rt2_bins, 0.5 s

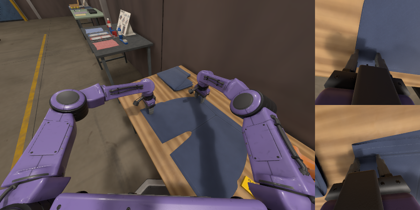R 692 -299 17, 10 -15 -98, -83 -55 0, 50. L 580 72 15, 0 0 -100, -84 -55 0, 50. Base. Camera 127 2 586, 66 2 -75, 3 -100 0

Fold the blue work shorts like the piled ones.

0 123 125 128 128 128 128 174 123 125 128 128 128 128 185 128 128 128
